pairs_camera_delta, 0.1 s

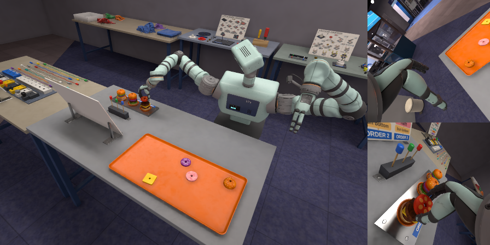R -256 -161 1326, -5 79 61, -85 -35 39, 50, tips 13 8 105, 18 71 105, 3 70 105. L 420 0 773, -4 79 61, 45 -53 72, 81, tips 13 10 103, 18 -89 104, 3 -90 105. Base. Camera 782, 4 -79 -61

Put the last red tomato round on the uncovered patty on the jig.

R: position x=+1 y=+13 z=+7 rotation rx=+0.0 ry=+0.1 rz=+0.1 grip=-15 thumb thumb_x=-1 thumb_y=+4 thumb_z=+0 index index_x=+0 index_y=-3 index_z=+0 middle middle_x=+0 middle_y=-1 middle_z=+0 | L: position x=+0 y=+0 z=+0 | base forward=+0 left=+0 turn_left=+0.0
